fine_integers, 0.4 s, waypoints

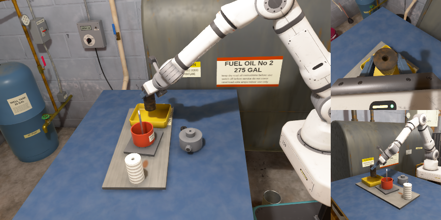R 679 -248 143, 46 -59 -66, -79 -62 0, 48. Camera 592 709 679, 2 -84 -55, -99 4 -9
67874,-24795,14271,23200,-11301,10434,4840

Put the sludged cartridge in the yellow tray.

67795,-24778,11956,23208,-11288,10431,3880
